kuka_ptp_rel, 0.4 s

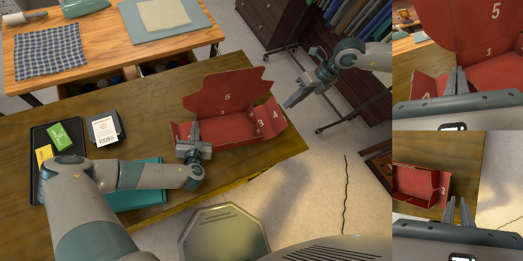R joints 74 56 -95 107 -94 65 -134, 547 -278 125, -2 23 -97, 7 -97 -23, 14. L joints 52 35 -116 112 -33 -73 111, 568 98 38, 88 -25 -40, -27 -96 0, 2. Torso joints 870. Base. Camera 214 212 781, 40 -14 -91, -21 -98 5

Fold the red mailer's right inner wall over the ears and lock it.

R: PTP_REL {A1 -8.03, A2 -0.16, A3 3.73, A4 -6.17, A5 12.93, A6 -9.77, A7 -15.12}
L: PTP_REL {A1 -0.04, A2 0.00, A3 -0.01, A4 -0.08, A5 -0.06, A6 0.05, A7 0.07}
L: GRIP(0.0)
